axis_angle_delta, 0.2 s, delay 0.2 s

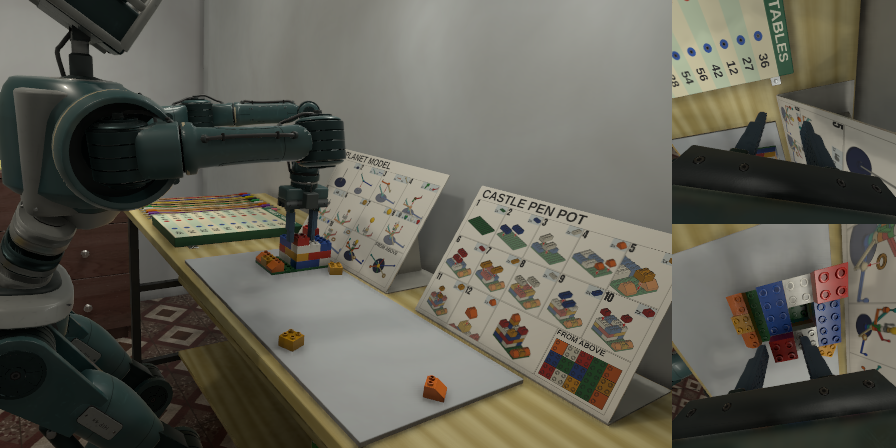R 483 -29 94, 0 0 -100, 100 -3 0, 45. L 622 202 163, 0 -1 -100, 91 -42 1, 48. Base. Camera -106 -1029 441, 55 80 -26, 83 -55 8

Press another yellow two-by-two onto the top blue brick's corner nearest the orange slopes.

right position: 0.0 -0.2 1.3; rotation: 0.81 0.50 0.32 0.1; gripper: 4.8
left position: 0.0 0.0 0.0
base: 0.0 0.0 0.0
